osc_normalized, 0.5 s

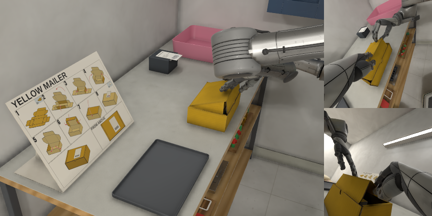R 554 -262 893, 41 79 -46, 47 25 85, 0, tips 17 43 133, 24 58 134, 7 58 134, -11 56 129. L 450 -78 908, -13 11 -99, -76 62 17, 40, tips 30 -105 101, 29 -155 104, 4 -166 110, -19 -156 105. Base. Camera 354 1014 1512, 31 -80 -52, -93 -37 2

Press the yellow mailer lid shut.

[0.000, 0.000, 0.000, 0.000, 0.000, 0.000, 1.00, 0.056, -0.166, 0.071, 0.010, 0.068, 0.028, 0.004, 0.057, 0.025, 0.000, 0.000, 0.000, -0.003, -0.001, -0.006, 0.000, 0.000, 0.000, 0.24, 0.000, 0.000, 0.000, 0.006, 0.003, 0.003, 0.000, 0.000, 0.000, 0.000, 0.000, 0.000, 0.000, 0.000, 0.000]
